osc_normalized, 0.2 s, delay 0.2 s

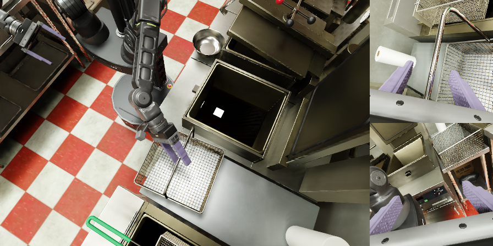R 326 -47 1175, -9 90 -43, 96 -3 -27, 110. L 486 656 1175, 35 74 -58, 5 -63 -77, 66. Camera 587 722 1919, -29 -15 -94, -47 88 1

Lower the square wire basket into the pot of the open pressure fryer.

[-0.001, -0.002, 0.000, 0.000, 0.000, 0.000, -1.00, 0.002, 0.001, 0.001, 0.000, 0.000, 0.000, 0.43]
